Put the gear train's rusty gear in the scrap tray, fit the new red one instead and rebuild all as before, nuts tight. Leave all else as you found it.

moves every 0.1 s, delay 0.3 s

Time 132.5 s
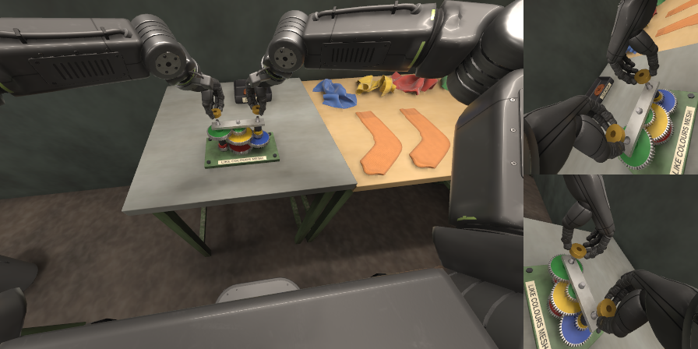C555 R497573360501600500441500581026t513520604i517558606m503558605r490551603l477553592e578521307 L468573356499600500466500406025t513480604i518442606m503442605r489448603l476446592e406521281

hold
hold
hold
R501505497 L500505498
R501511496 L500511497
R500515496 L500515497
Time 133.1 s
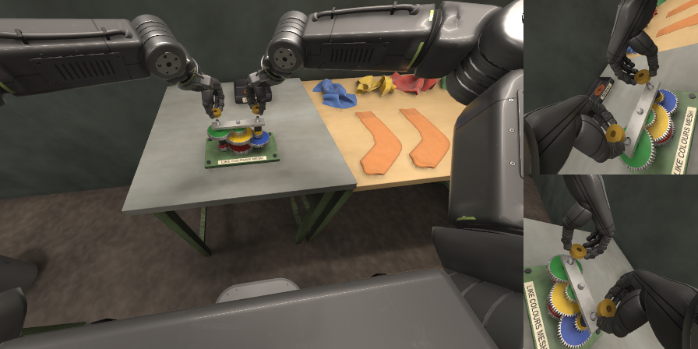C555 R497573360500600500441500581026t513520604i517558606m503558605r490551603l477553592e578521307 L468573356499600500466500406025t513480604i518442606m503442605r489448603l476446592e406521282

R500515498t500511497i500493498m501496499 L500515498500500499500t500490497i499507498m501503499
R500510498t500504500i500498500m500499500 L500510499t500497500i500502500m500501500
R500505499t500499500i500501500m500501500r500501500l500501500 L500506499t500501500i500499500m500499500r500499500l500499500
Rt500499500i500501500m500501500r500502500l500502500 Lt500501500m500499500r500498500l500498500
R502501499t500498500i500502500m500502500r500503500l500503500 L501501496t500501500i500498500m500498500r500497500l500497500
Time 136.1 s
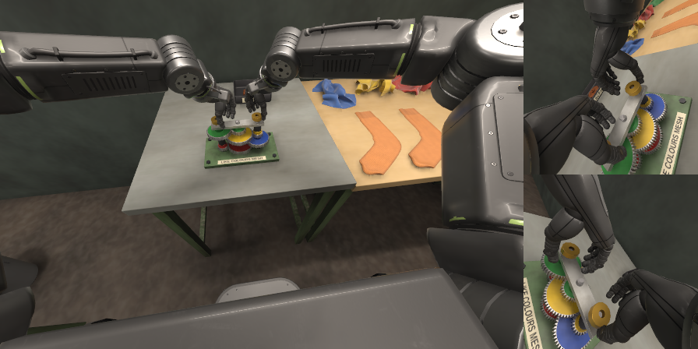C555 R494579362500600500441501581046t506506604i518564605m503564605r489565602l477567592e573523309 L474579357500600500466500406037t512486605i518436606m503437605r490436602l477433591e408524285

R519500493t499500500 L479500480t490491499
R525501508 L499500474t497496499
R528500515e517505495 L515498476t500499500
R530500518r499493500 L526499482
R529500520r499491500 L533499484i501505499
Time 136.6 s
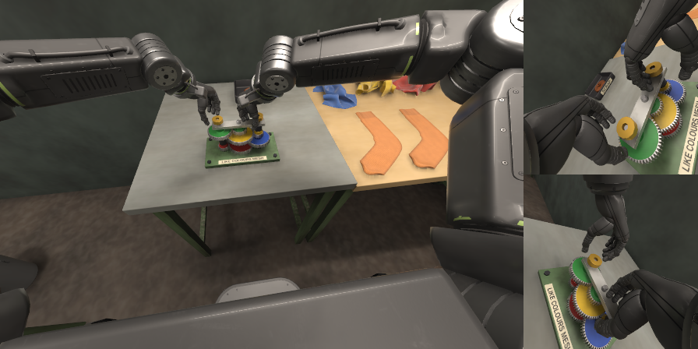C554 R494579352500600500441500581037t513515604i518564605m503565605r491569602l477567592e579522307 L463579356501600500466500406037t512486604i518436606m503436605r490435602l477433591e402525280

R516499525m499493499r500496500 L535499484t501501500i501511499
R500499527r500500499 L534499487i501511499
R482499516i499497500m500499500r500502500 L522499504i500503500m502510499e520498514
R471499499 L506500524i500499500m501503499r502509499
R467500485 L488500532r500503499
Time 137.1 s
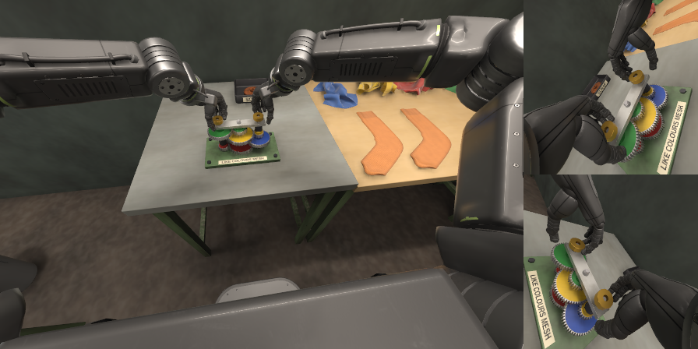C555 R502579361500600499441500581038t513514605i518566605m503565605r489563602l477567592e581524306 L472578350500600501466500406040t513486604i517435605m503431606r488427603l477433591e405522281

R469500476e481490502 L476500527m499499500
R478499466t509508500i500501500 L467500517r500499500
R491499462t507510500 L464499508
R508499474t502503500 L468500494t491496500
R519501493t499500500 L479500480t490491499
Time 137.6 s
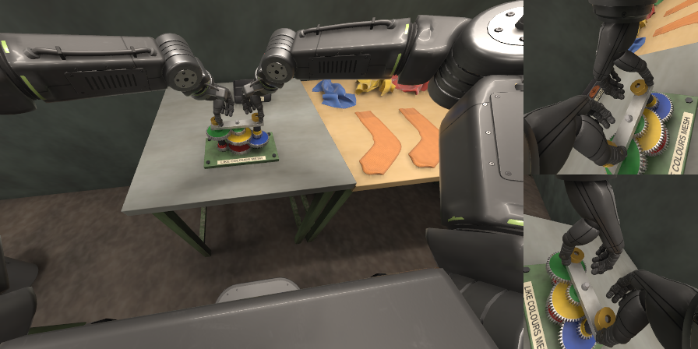C555 R491579359500600500441500581042t510510605i517564605m503564605r489565602l477567592e572522309 L471579359500600500466500406039t517488604i517436605m504436605r489436602l477433591e407525285

R526501508 L499501474t497496500e488493487
R528500515t499499500 L515499476t500499500
R530500518r499493499 L526499481
R529500520r499491499 L533499484
R516500525m499493499r500497500e497506504 L535499485i502511500
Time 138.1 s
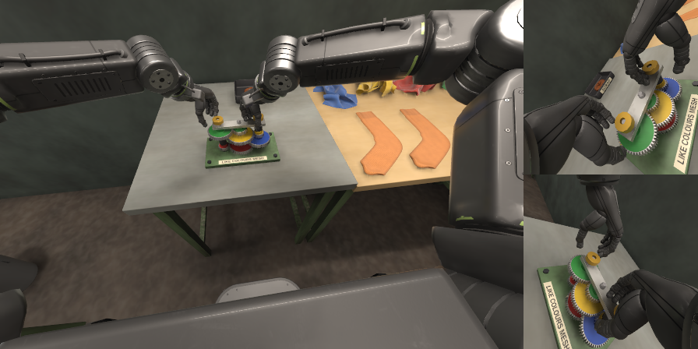C554 R496579354500600500441500581038t513515604i517565605m504566605r490572603l477567592e581522307 L463579354501600501466501406038t511485604i517434605m503436605r490435602l477433591e402524279

R499499527i499494499e482504509 L533499487i501512500
R482498515m500499500r500501500 L522499504i501504500m502510499r501506500
R471499499i500499500m500501500r500501500 L506499524i500499500m501503499r501509500
R468500485m500501500 L489500531m501500500r500503500
R469500476 L477501527m500499500
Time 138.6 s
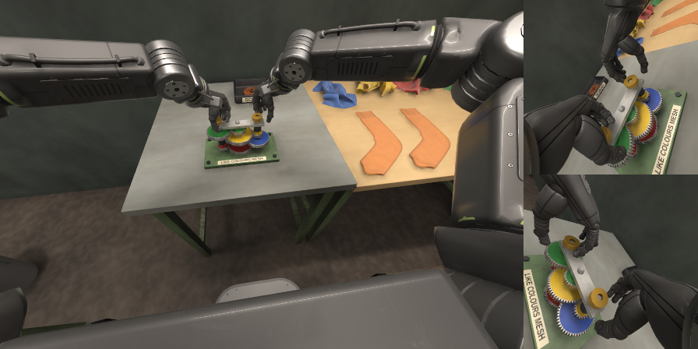C555 R501579364499600499441500581038t513514604i517565605m503564605r489564602l477567592e578524308 L474579349500600500466500406037t512486604i517438605m503434605r489431602l477433591e407522283

R478500466t508508501 L467500517r500499500
R491500462t506510500e503489494 L464499509e485506492
R507500474t502503500 L468500494t491497500e480502486
R519500493t499500500 L479500480t490491499e480497483
R525500508 L498500474
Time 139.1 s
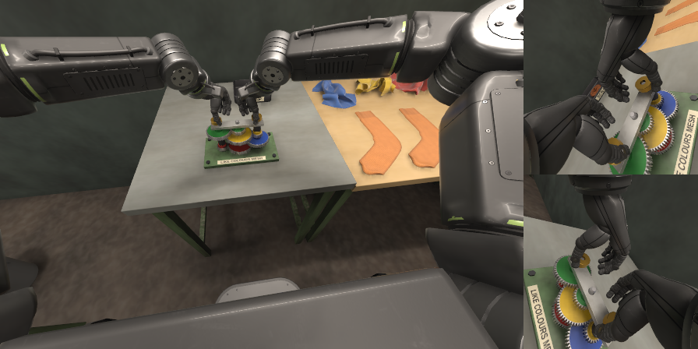C554 R490579356500600500441500581039t513513605i517564605m503565605r489565602l477567592e573521309 L469579359500600500466500406043t522492605i517436605m504436605r490436602l477433591e406526284

R529500515t499499500 L515499476t500499500
R531500518r499494499 L526499481
R529500520r499492499 L533499484
R516499525i500499500m499493499 L535499484i502511500
R499499527i499494500r500499500 L534499487i501512500m502508499
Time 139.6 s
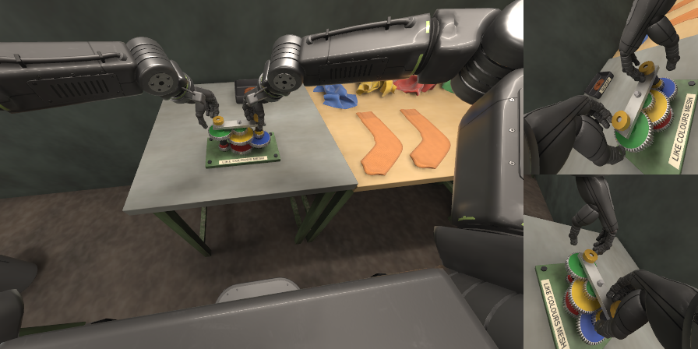C555 R499579356500600500441500580042t513514605i518566605m504571606r489567602l477567592e582522306 L466579352501600501467501406042t512485604i515426605m503435605r490435602l477433591e403524279

R482498516m500499500r500501500 L521499505i501504500m501510499
R471499499i500499500e473497509 L506500524i500499500m500503500r501509499e519504515
R467501485e476492505 L488500531m499500500r500503500
R469500475 L477500526m500499500r500501500
R478500465t509508501 L467500517m500499500r500499500
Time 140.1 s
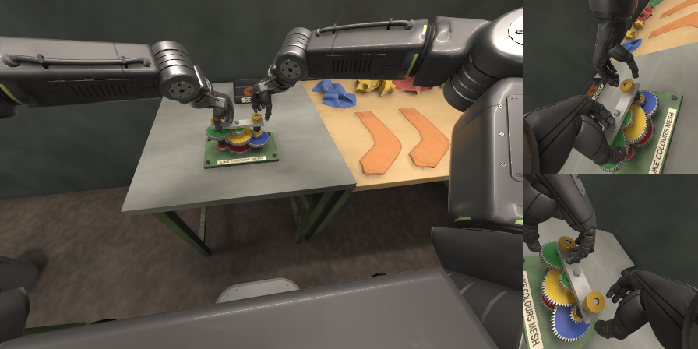C554 R498579365500600499441500581038t512514604i517564606m503564605r489564602l477567592e576524309 L476579351500600500466500406036t512486604i518438605m504437605r489434602l477433591e408523285

R491499462t507510500 L464500509
R508500475t502503500 L468500494t491497500
R519500494t499500500 L479500480t490491499
R525500509e518503495 L498500474t497496499
R527499513 L513499476t500499500
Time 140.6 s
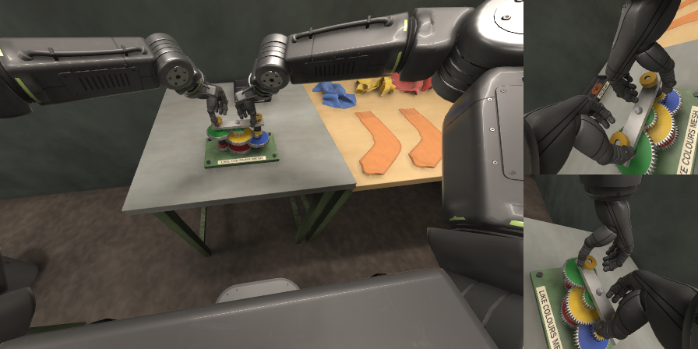C554 R490580353500600500441500581037t514515605i518564605m503564605r489565602l477567592e575520308 L466579360500600500466500406043t516491605i517435605m503436605r489435602l477433591e404526284

R522500510r499494500 L517499485
R516500505r500492500 L514499491
Rm499493499r500494500 Li503510500
Rm499491499r500499500 Lt501500500i502513500
Rm499489499 Li502514500
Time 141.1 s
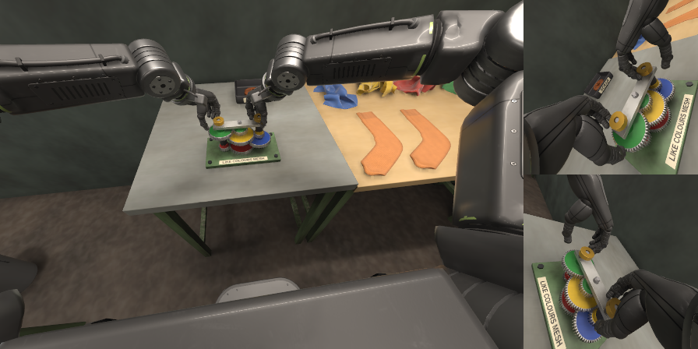C555 R499580355500600500441500581042t513514605i518566606m504571606r489567602l477567592e582521305 L466580352500600501467501406042t512486604i515426605m503435605r489435602l477433591e402525279

Ri499493499m500488498r500502500 Li501516499m501504499
Ri498491499m500487498 Li501518499m501505499
Ri498490499m501486497 Li500519498m501506499
Ri498489499m501486497 Li500520498m501507499
Ri499488499m501485497 Li499521497
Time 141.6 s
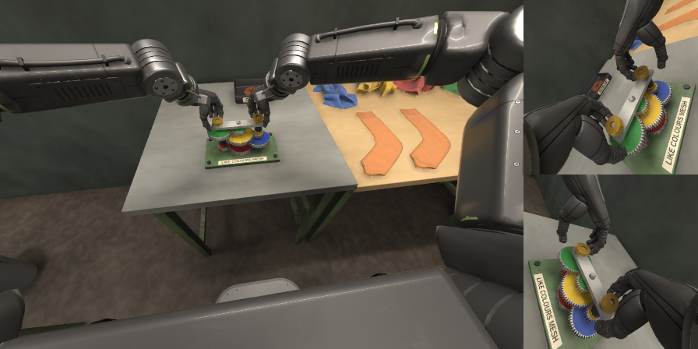C555 R499580356500600500441500581044t513514605i519570606m503571606r489565602l477567592e582521305 L466579351500600501466501406044t513486604i518427605m503432606r489435602l477433591e402524279

Ri499487499m501485497 Li499522497m501508499
R504499496i499486499m501484496 L503499493i499523496
R510500501i499486498m501484496 L511499490i499524496m502508499
R517500508i499485498m501484495 L520500486i499525495e512495507
R511500518m501485496 L529500484i498525495m502509498
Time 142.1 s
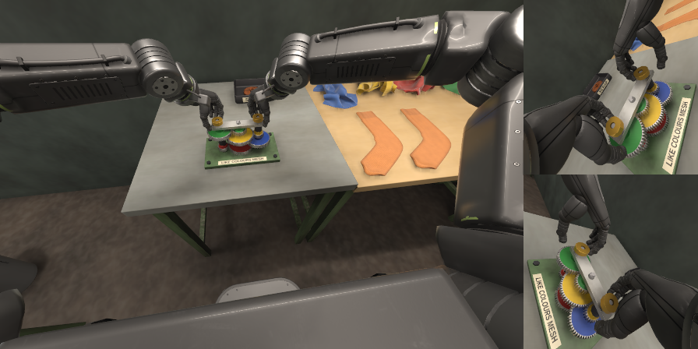C555 R499580356499600500441500581042t513514605i518569606m503569606r489565602l477567592e582521304 L466579351500600501466501406042t513486604i519429606m503433606r489435602l477433591e402524278

R499499524i499484498m501492497 L530500486i498521495m501513497
R482499517i499488498m500507503 L520500503i499499501m500513497r501507500
R472500503i500501500m500511504e474499509 L507500524i500486504m499502500r501510499
R468501488i501509501m500511503e476493505 L490501533i500483504m499495501
R469501477i501510502 L478501528500500500500m499494502r500501500
